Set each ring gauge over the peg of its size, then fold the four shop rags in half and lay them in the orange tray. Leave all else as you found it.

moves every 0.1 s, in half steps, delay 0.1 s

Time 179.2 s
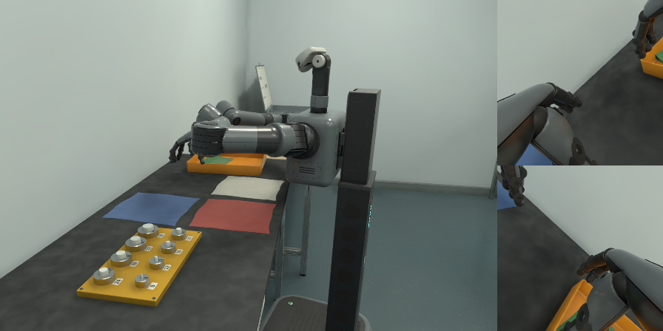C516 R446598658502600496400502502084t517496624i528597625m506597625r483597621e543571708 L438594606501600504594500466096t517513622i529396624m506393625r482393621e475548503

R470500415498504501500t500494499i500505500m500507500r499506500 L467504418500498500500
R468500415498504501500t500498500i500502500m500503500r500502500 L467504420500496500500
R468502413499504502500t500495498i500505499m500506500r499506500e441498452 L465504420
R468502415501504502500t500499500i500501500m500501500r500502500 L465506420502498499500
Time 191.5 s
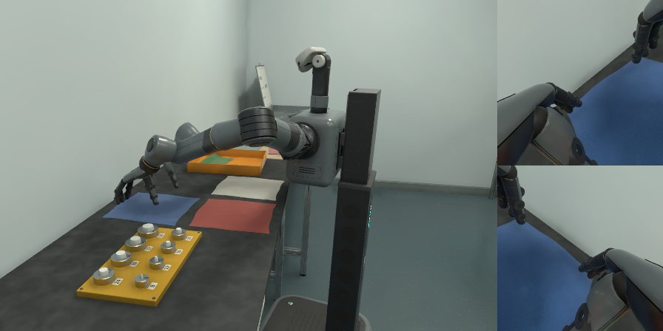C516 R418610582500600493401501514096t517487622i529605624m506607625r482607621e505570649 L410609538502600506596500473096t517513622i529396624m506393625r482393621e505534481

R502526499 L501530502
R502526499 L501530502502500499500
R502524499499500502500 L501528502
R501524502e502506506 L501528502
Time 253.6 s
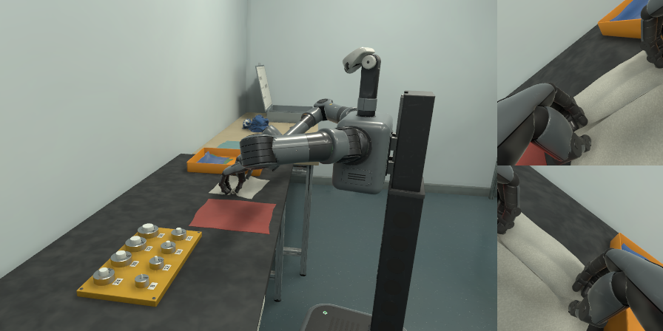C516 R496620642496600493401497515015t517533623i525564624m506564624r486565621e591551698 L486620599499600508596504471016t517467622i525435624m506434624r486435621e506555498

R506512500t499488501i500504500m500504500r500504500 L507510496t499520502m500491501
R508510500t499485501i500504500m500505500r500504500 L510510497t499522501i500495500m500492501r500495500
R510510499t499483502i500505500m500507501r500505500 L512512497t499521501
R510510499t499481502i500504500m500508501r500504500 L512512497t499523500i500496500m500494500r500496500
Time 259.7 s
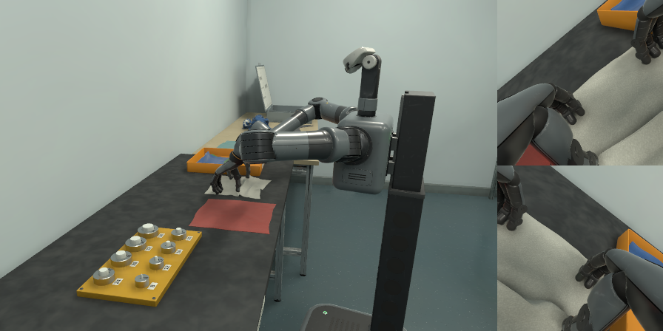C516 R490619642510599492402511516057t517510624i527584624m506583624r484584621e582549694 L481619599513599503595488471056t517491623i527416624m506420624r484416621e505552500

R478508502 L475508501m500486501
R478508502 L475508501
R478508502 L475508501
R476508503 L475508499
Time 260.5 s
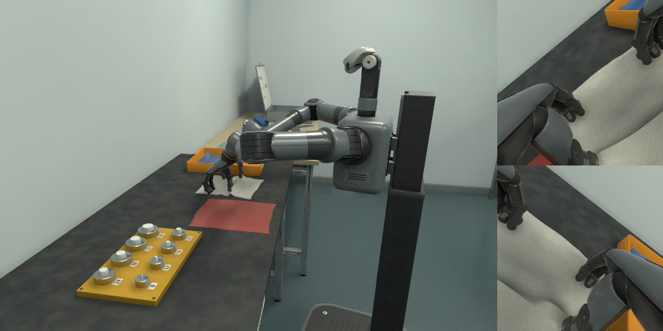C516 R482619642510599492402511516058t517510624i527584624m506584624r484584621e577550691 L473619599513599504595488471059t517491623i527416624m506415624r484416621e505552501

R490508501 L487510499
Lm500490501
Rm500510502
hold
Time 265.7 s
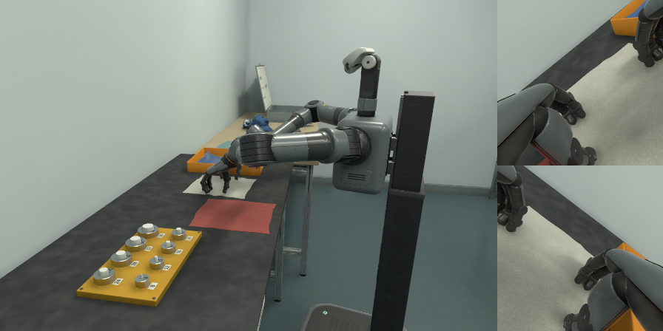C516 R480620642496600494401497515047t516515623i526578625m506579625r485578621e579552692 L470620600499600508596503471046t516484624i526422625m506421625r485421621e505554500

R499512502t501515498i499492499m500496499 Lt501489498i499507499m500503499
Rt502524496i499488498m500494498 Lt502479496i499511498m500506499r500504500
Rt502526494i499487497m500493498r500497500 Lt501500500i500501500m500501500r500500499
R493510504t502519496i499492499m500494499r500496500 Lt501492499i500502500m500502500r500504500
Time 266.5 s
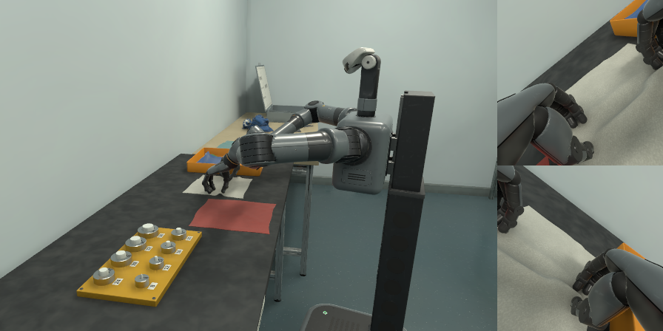C516 R479620642495600494401496515015t518535620i525565623m506569623r485569621e579553692 L470620599499600508596504471027t517474623i525433624m506429624r485431621e506554499

Rt499488502m500507501 Lt500499500r500503500
Rt499488501 Lt500499500
R498502501500500500500t499487501 L498502501500500500500i500499500
Rt498487501
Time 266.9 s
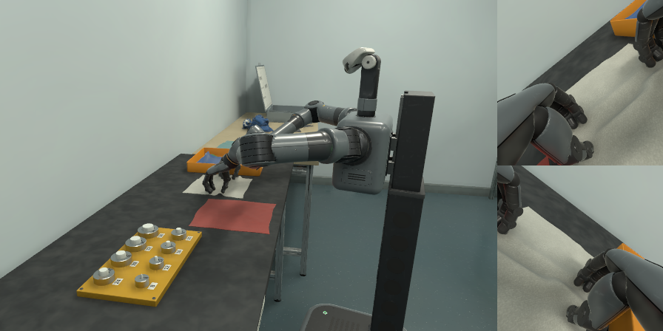C516 R479620642495600494401496515033t518526623i526574625m506576625r485575621e579553692 L470620599498600508596504471028t517476623i525432624m506429624r486434621e506554499

Rt499489501m500499500
Rm500497500
hold
Lt500499500
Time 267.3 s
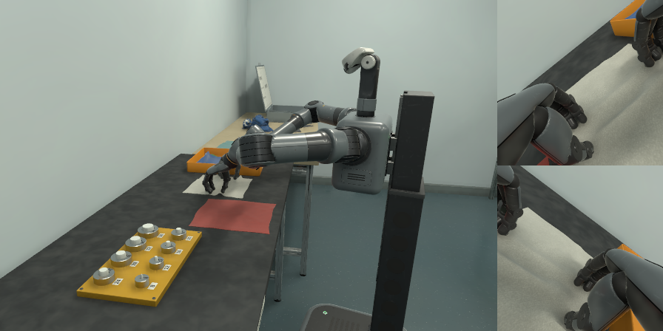C516 R479620642495600494401496515042t517517624i526574625m506577625r485575621e579553692 L470620600499600508596504471028t517475623i526431624m506429624r486435621e506554499

Rt499496500
Ri500501500m500500499 Lt500500501
R501500502 L498498501t500501501i500498501m500499501r500498500
R501496502 L498494501t500503501i500497501m500498501r499494500
R501490502t499498500 L500488500t500505500i500495500m500496500r499491500
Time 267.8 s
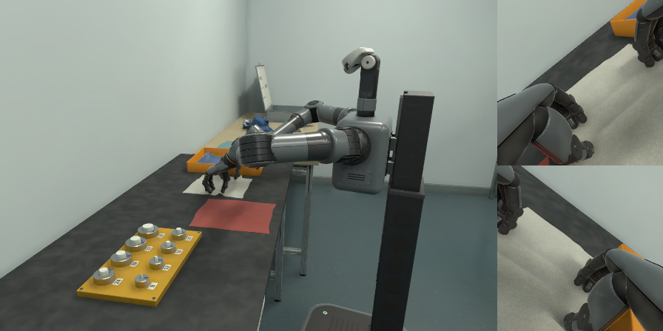C516 R479620642495600494401496515044t516514624i526575625m506575624r485575621e579552692 L470620600499600508596504471030t517476624i526430625m506429624r486434621e506554499

R500484500t500503500 L500482500t500503500i500498500m500499500r500495500
R496486499t501505500 L494484500t500504500i500496500m500497500r500495500
R490490501t501503500r500501500 L488490501
R487494504499500498500t501506499i500497499m500499500 L484496502i500498500
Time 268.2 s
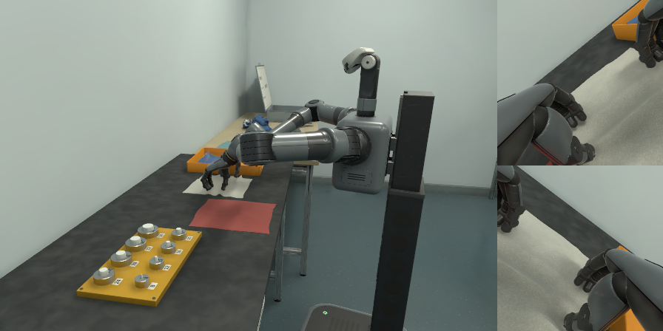C516 R478617642495600494401496515042t517517624i526575625m506575624r485575621e579551692 L468617600498600508596504471039t516481624i526426625m506425625r485425621e506553499

R488498503t500502500i500501500m500501500 L486498502i500499500
R492500502t500501500i500501500 L488500501501500502500
R494500502 L492500500
hold
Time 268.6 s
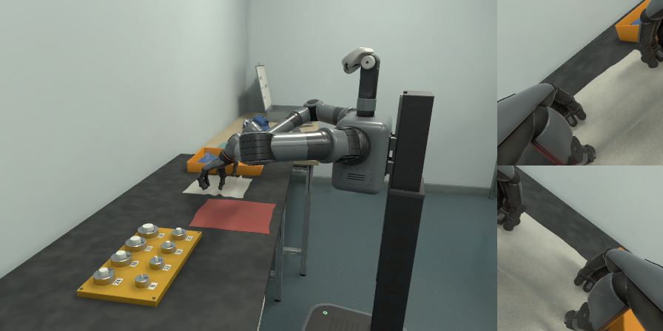C516 R476617643496600494401497515040t517519624i526575625m506576624r485576621e578551692 L466617600498600508596505471040t516481624i526425625m506425625r485425621e505553500

hold
L500500500
hold
R500502500
R498506501 L500504500
R498510501 L500510500
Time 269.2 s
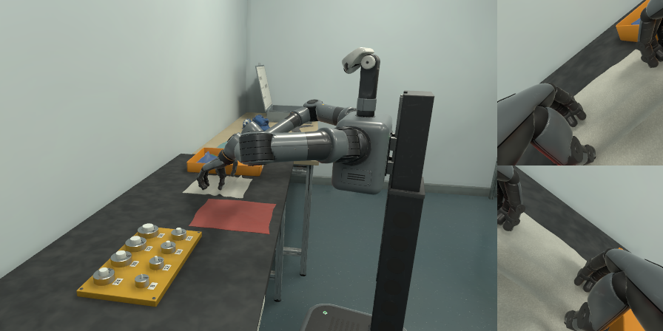C516 R476617643496600494401497515040t517518624i526575625m506576624r485576621e578551691 L466617600498600508596505471040t516481624i526425625m506425625r485425621e505553500

R498512501501502502500 L500512500
R496512499 L500512500
R496512499 L500512500
R498510501 L500512500
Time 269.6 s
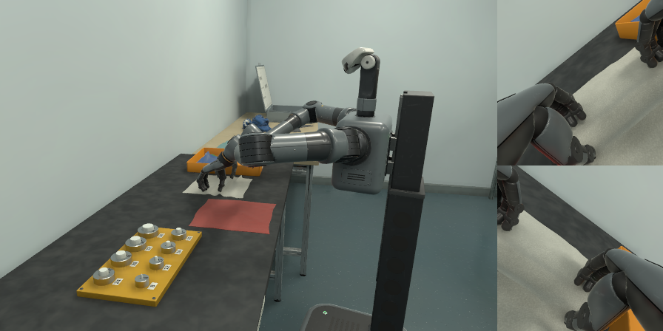C516 R475619643495600494401496516040t517518624i526575625m506576624r485576621e577553691 L466619600498600508596505471040t516481624i526425625m506425625r485425621e505554500

R498506501 L500508500
hold
hold
R498506501t500502500i500498500m500498500r500498500 L496504501t501499500r500502500
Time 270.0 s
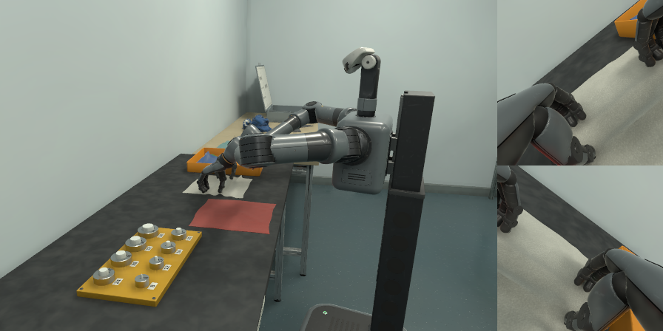C516 R475620643495600494401496516041t517518624i526575625m506576624r485576621e577553691 L466620600498600508596505471040t516481624i526425625m506425625r485425621e505555500

R496506501t500507499i500497500m500499500r500494500 L494504502t501494499i500503499m500502499r501506500
R494506502t501517497i499492499m500496499 L494504502t500497500i500502500m500503500r500503500
R493506504t502527494i499487498m500494499 L494504502t501495499i500502500m500501500r500504500
R493506504t502526493i499487497m500493498r500497500 L492504502t501488498i500505500m500503500r500502500
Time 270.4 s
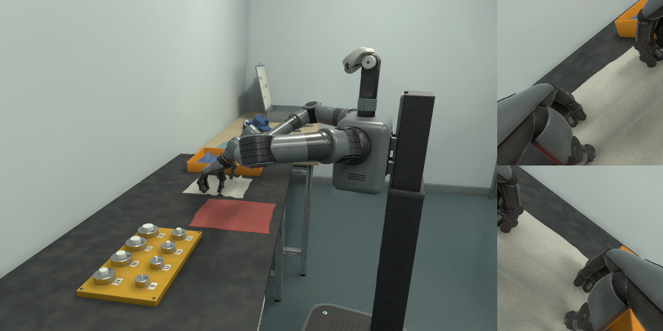C516 R474620643495600494401496516029t517526622i526570624m506573624r485571621e576554690 L465620600498600508596505471037t517480624i526427624m506427624r485429621e505555500

R494504502t502518495i499489498m500493499r500496500 L492504500t500499500i500504500m500504500r500504500
R496502501i499493498m500493499r500495500 L494504500498498501500t500501500i500504500m500505500
R494500502i500495499m500494500r501494500 L494502500i500504500m500505500r500504500
Rt500503500i500495499m500495500r501494500 L494504502500500500500t499500500i500501500m500501500r500503500
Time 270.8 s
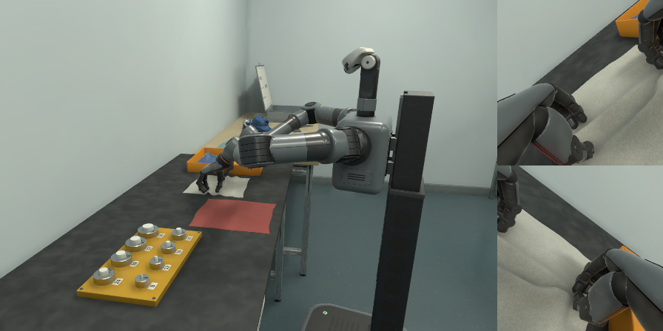C516 R473621643495600494401496516000t519546617i525559622m506566622r486567621e576554690 L464620600498600508596504471029t517476623i526431625m506430624r486432621e505555501

R496500501t500502500m500496500r500495500 L496504501t500489498i500505499m500502499r500503500
R496502501t500502500r500495500 L496504499t502478495i499509497m500504498
R494502502m500497500r500496500 L494504500t502476494i499511497m500505498r500502500
R494502502i500497500m500497500 L494500502t499503502i500501501m500503501r500503500
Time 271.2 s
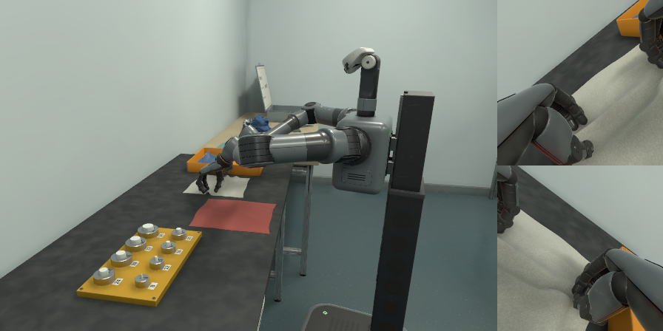C516 R472620644495600494401496516000t518546618i524557622m506561623r486561621e575554690 L463620601498600507596504471018t517470622i525436623m506434624r486435621e505555501

R494502502t501505498i500495499m500496499r500498500 L496500501t498508504i500498503m500502502r500505500
Rt501509497i499493498m500496499r500498500 L496500501t499508504i500498502m500502502
R494502502t501510496i499493497m500495498 L496502501t500500502i500503501m500504501r500504500
R494504502t501511496i499492498 L494502502t500498501i500505500m500505500
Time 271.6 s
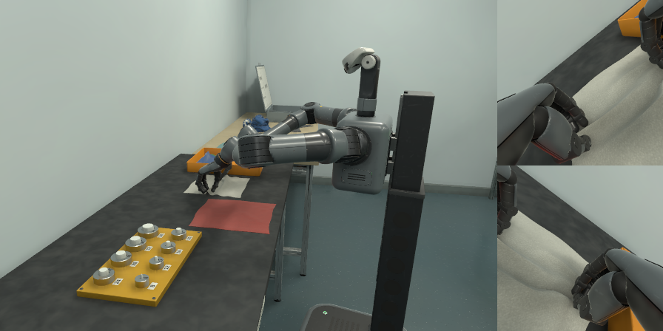C516 R471620644495600494401496516000t518546619i524555622m506559623r487557621e575554690 L462620601498600508596504471012t517466623i525438625m506438624r486440621e505555502

R494502502t502511495i499492497m500495498r500499500 Lt500495499i500504499m500502499r500504500
R495502504t502512495r500499500 L494504500t502483495i499510497m500505498r501506500
R495504504i499491496m500494498r500498500 L492504500t503474490i499514495m500507497
Lt500501501i500500501m500501501r500502500
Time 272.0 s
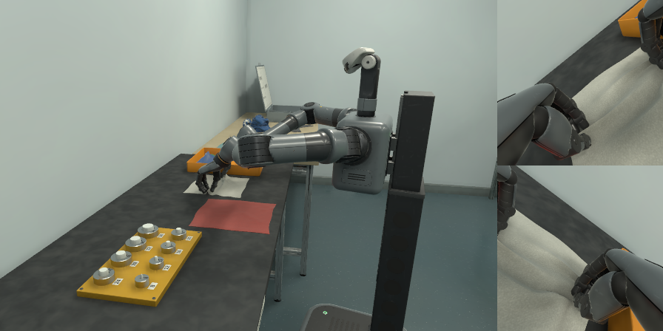C516 R470620644495600494401496516000t517547619i524554623m506559623r487556621e574554689 L461620601498600508596504471003t517462623i524444624m506442624r487444621e504555502

Ri499491497 Lt499505502i500498501m500502502r501506500
Lm500503501
Rm500494498 Lm500504501
Rt503513495 Lt500502500m500505500r500502499
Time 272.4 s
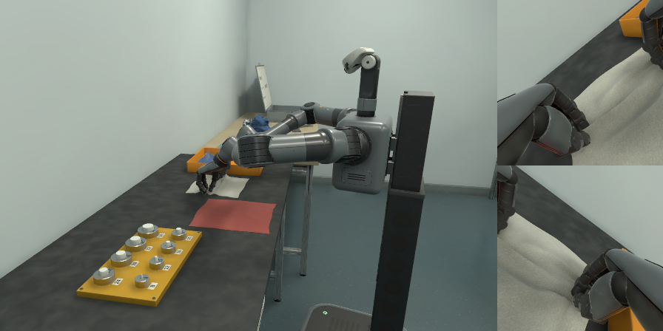C516 R470620644495600494401496516000t517546619i524554623m506559623r487554621e574554689 L460620601498600508596505471002t517463624i524443625m506446625r487451622e504555502

Rr500499500 Lm500506500
R499502502i499490496m500493498 Lt501493498i500504499m500502499r500499500
R497500503t503514494 L500500500t502483495i499509497m500504497r500499500
R497494503r500499500 L500496500t503475490i499514494m500506495e500490500
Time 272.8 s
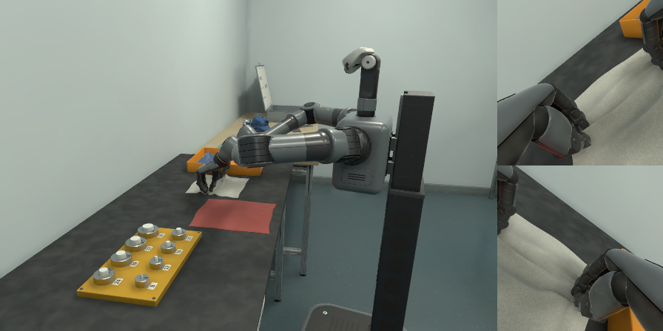C516 R470620644495600494401496516000t517547620i524554623m506558624r487554621e574554689 L460620601497600508596505471001t517464624i524443625m506449626r487452621e504555502

R499488502t503515493m500493497r500499500 L500488500t503474489i499514494m500508495
R500484500i499489495e502486501 L501484502
R501484498m500493497r500499500e502484501 L502484501
R499484498 L500484500
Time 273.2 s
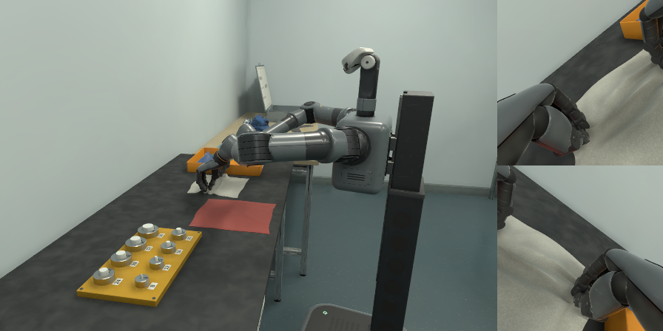C516 R470618644495600494401496516000t516547620i524554623m506558624r487553621e574553689 L460618601498600508596504471000t517459623i524445624m506448625r487452621e504553502

R500484500 L499484498r500501500
R500484500 L499484498
R500486500 L500484500
R500488500 L501486502
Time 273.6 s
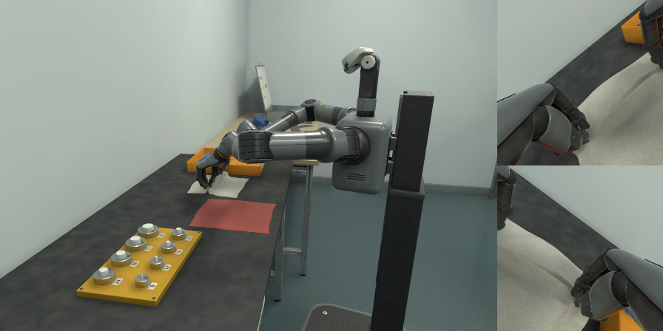C516 R470615644495600494401496516000t516547620i524554623m506558624r487552621e574551689 L461615601498600508596504471000t517459623i524445624m506448625r487452621e505552502

R500490500 L500490500
R500494500 L500494500
hold
hold
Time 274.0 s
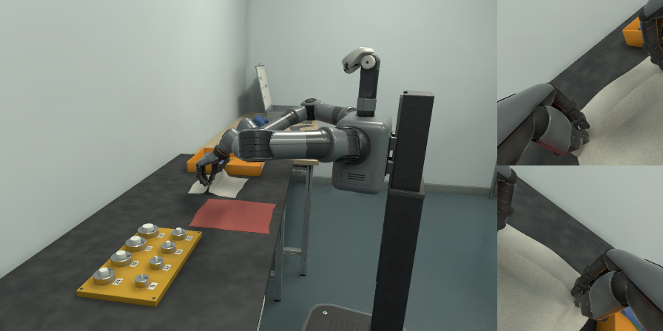C516 R470613644495600494401496516000t516547620i524554623m506558624r487552621e574550689 L460612601498600508596504471000t517459623i524445624m506448625r487453621e505551501

hold
hold
hold
L502500499
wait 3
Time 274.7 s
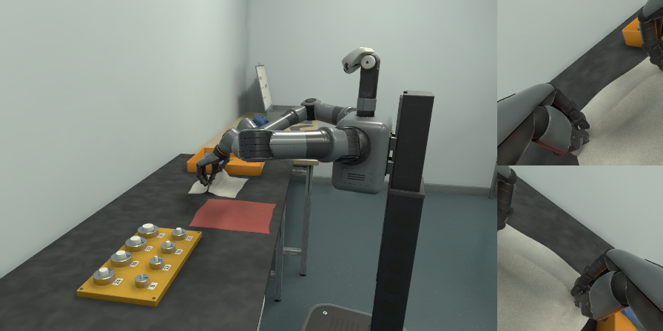C516 R470613644495600494401496516000t516547620i524554623m506558624r487552621e574550689 L461612601498600508596504471000t517459623i524445624m506448625r487453621e505551501

hold
hold
hold
hold
hold
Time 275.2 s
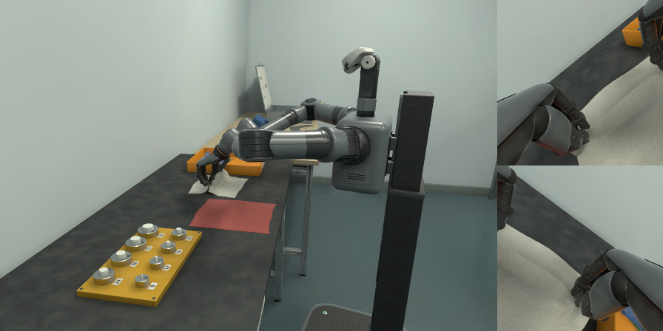C516 R470613644495600494401496516000t516547620i524554623m506558624r487552621e574550689 L461612601498600508596504471000t517459623i524445624m506448625r487453621e505551501

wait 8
Rm500492497
hold
hold
hold
hold
hold
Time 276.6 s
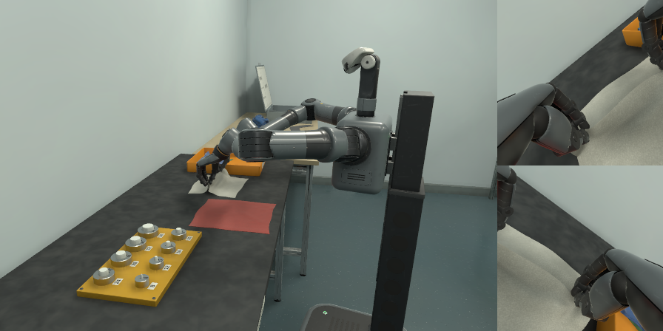C516 R470613644495600494401496516000t516547620i524554623m506558625r487552621e574550689 L461612601498600508596504471000t517459623i524445624m506448625r487453621e505551501

hold
hold
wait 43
R504494499 L502494499
R506486498 L504488499
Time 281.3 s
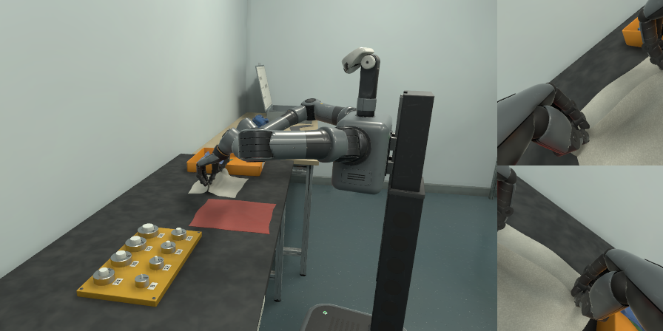C516 R470613644495600494401496516000t515548620i524554623m506558625r487552621e574550689 L461612601498600508596504471000t517459623i524445624m506448625r487453621e505551501

R506480498 L506480500
R508476498 L508478498
R508474498 L508476498
R508474498 L508474498
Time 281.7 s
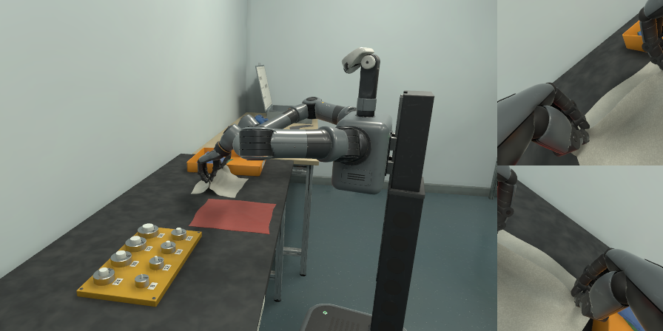C516 R471608644495600494401496516000t515548620i524554623m506558625r487552621e576548690 L462608601498600508596504471000t517459623i524445624m506448625r487453621e505549501

R508476498 L508474498
R508476498 L508474498
R506474498m500492496 L506474500
R504474499 L506474500e503482497
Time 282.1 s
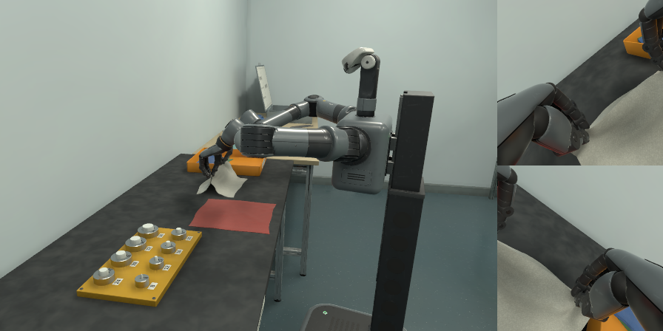C516 R473603643495600494401496516000t515548619i524554623m506558625r487552621e577546690 L464603600498600508596504471000t517459623i524445624m506448625r487453621e506547500

R504474499 L504474499
R506474498e506482500 L504474499
R506474498e506482500 L504474499
R504474499e504484499 L504474499
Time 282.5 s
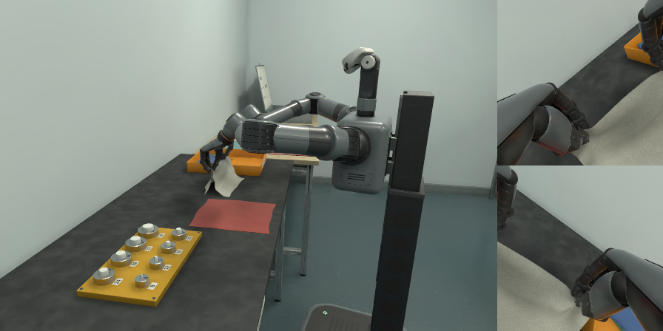C516 R474597643495600494401496516000t515548619i524554623m506558625r487552621e579542691 L465596600498600508596504471000t517459623i524445624m506448625r487453621e507543499

R502474499 L504474499
R502474499 L502474499
R502474499 L502474499
R502474499 L502474499
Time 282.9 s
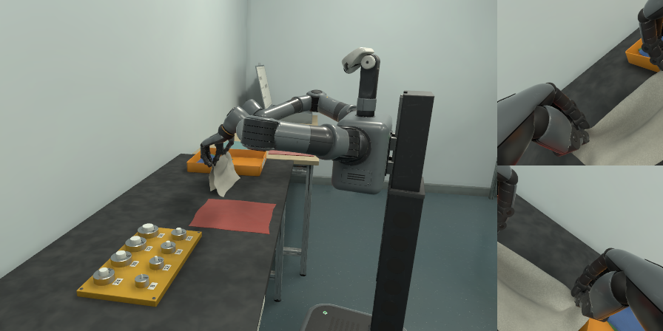C516 R474592643495600494401496516000t515548619i524554623m506558625r487552621e579540690 L465592600498600508596504471000t517459623i524445624m506448625r487453621e507542499

R502476499 L502476499
R502478499 L502478499
R502482499 L502482499
R502488499 L502488499
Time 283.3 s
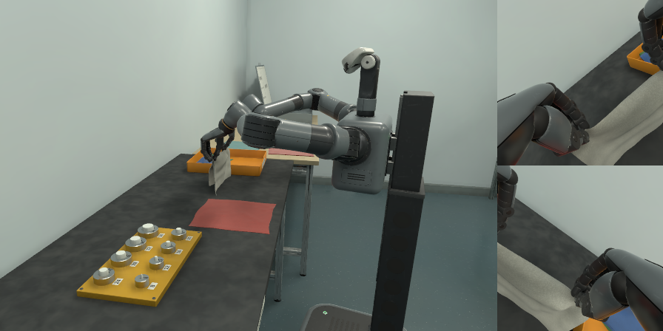C516 R475587643495600494401496516000t515548619i524553623m506558625r487552621e580538690 L465587600498600508596504471000t517459623i524445624m506448625r487453621e508540499

L500494500
R500498500
hold
hold
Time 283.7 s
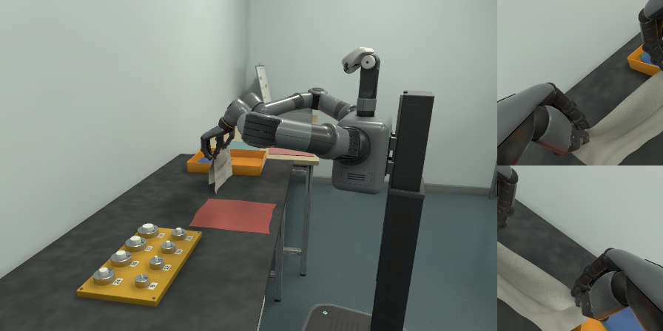C516 R475586643495600494401496516000t515548619i524553623m506558625r487552621e580537690 L465585600498600508596504471000t517459623i524445624m506448625r487453621e508539499

hold
hold
hold
hold
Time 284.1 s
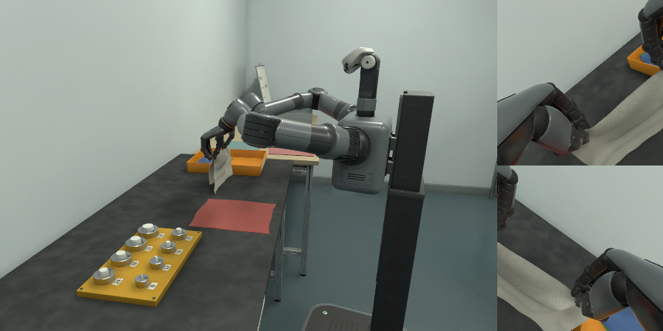C516 R475586643495600494401496516000t515548619i524553623m506558625r487552621e580537690 L465586600498600508596504471000t517459623i524445624m506448625r487453621e508539499

hold
hold
hold
hold
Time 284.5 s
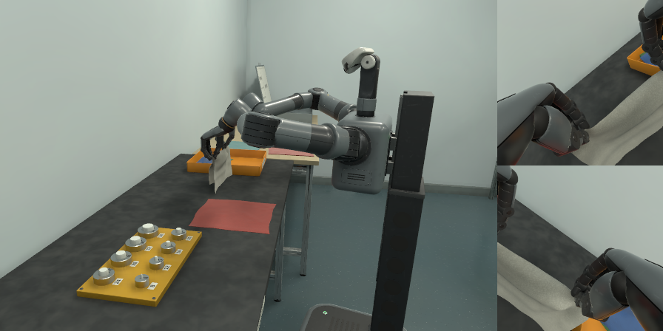C516 R475586643495600494401496516000t515548619i524553623m506558625r487552621e580537690 L465586600498600508596504471000t517459623i524445624m506448625r487453621e508539499

hold
hold
hold
hold
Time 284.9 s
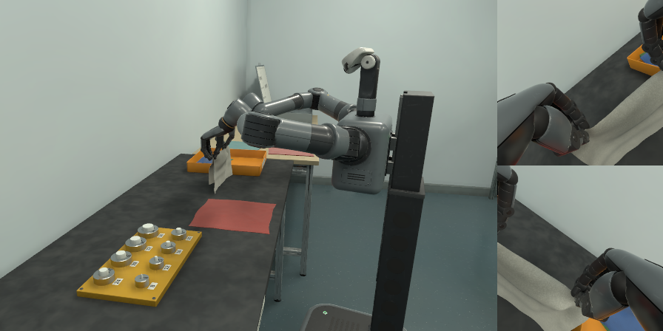C516 R475586643495600494401496516000t515548619i524553623m506558625r487552621e580537690 L465586600498600508596504471000t517459623i524445624m506448625r487453621e508539499

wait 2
R500500500 L500500500
R494504500 L494504500
R484510502 L484510500
R474518503501500502500 L474518503
R470522504 L468522503
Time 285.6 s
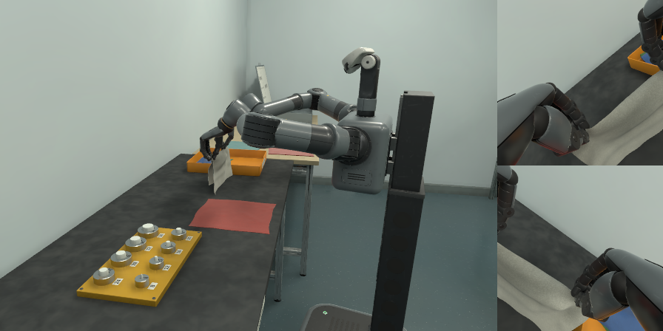C516 R473587643495600494401496516000t515548619i524553623m506558625r487552621e579538690 L464587600498600508596504471000t517459623i524445624m506448625r487453621e507540499

R468524505 L468522503
R468522505 L470520504501500502500
R468520503 L468520503e494508510
R466518503501500502500 L466520503e495502512
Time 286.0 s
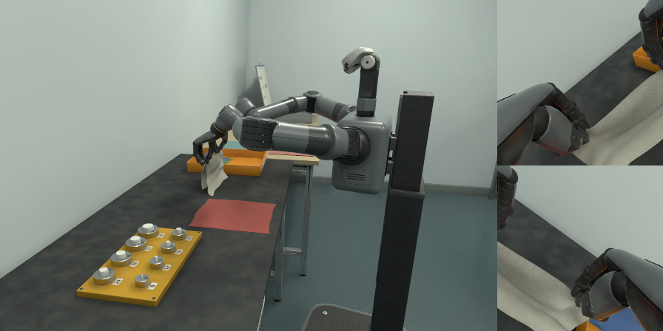C516 R466592644494600494401495516000t515548619i524553623m506558625r487552621e574541687 L457591601498600507596504471000t517459623i524445624m506448625r487453621e506543501

R466518503 L466518503e494508510
R466516503501500504500 L466516503501500502500e494512510
R464514504e479506483 L464516504501500504500e494512514
R464514504 L464514504501500504500
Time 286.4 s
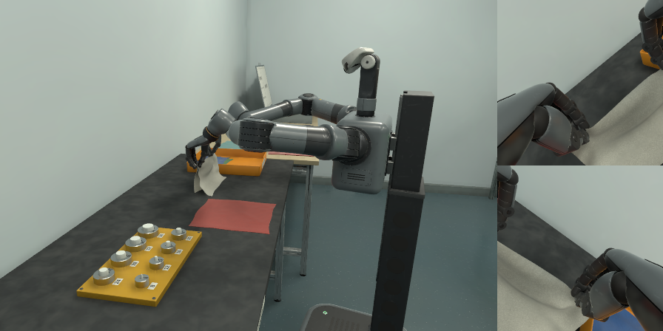C516 R459595645493600494401494516000t515548619i524553623m506558625r487552621e569544684 L449595602497600508596505471000t517459623i524445624m506448625r487453621e505544504

R462510504501500504500 L464512504
R464512504 L464512504501500504500
R464514506499500504500 L463514502
R464516506 L466516503
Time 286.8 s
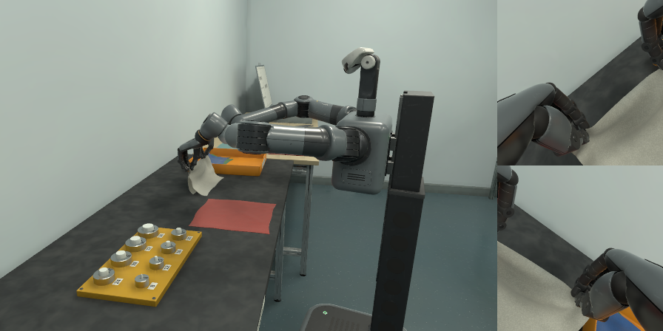C516 R449599646491599495402492516000t515548619i524553623m506558625r487552621e562547678 L440599603495600508595508471000t517459623i524445624m506448625r487453621e503547508

R466518503501500504500 L466518503503500503500
R468520503502500506500 L468520503
R469524502 L469524502501500504500
R470524504501500504500 L469524502502500506500
